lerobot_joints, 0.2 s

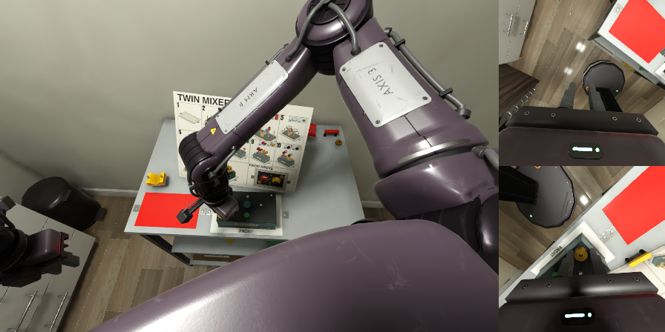R joints 102 12 -127 112 -54 -2 69, 360 -43 82, 0 -1 -100, 89 45 0, 30. L joints 118 76 -124 131 -81 0 -36, 341 302 192, 0 0 -100, 1 -100 0, 24. Torso joints 840. Base. Head -24 57. Camera 119 -26 687, 50 -22 -84, -40 -92 0
{"right_j1.pos": 101.5, "right_j2.pos": 11.9, "right_j3.pos": -127.5, "right_j4.pos": 111.6, "right_j5.pos": -53.7, "right_j6.pos": -1.7, "right_j7.pos": 68.9, "right_grip.pos": 27, "left_j1.pos": 118.2, "left_j2.pos": 76.4, "left_j3.pos": -123.8, "left_j4.pos": 131.4, "left_j5.pos": -81.1, "left_j6.pos": 0.5, "left_j7.pos": -36.3, "left_grip.pos": 22, "t1.pos": 839.5, "forward.pos": 0.0, "left.pos": 0.0, "turn_left.pos": 0.0, "pan.pos": -23.8, "tilt.pos": 56.9}

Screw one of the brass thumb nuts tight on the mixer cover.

{"right_j1.pos": 102.4, "right_j2.pos": 11.6, "right_j3.pos": -128.2, "right_j4.pos": 111.9, "right_j5.pos": -52.8, "right_j6.pos": -1.0, "right_j7.pos": 43.9, "right_grip.pos": 27, "left_j1.pos": 118.4, "left_j2.pos": 76.4, "left_j3.pos": -123.7, "left_j4.pos": 131.5, "left_j5.pos": -81.4, "left_j6.pos": 0.8, "left_j7.pos": -36.2, "left_grip.pos": 22, "t1.pos": 837.7, "forward.pos": 0.0, "left.pos": 0.0, "turn_left.pos": 0.0, "pan.pos": -23.8, "tilt.pos": 56.9}
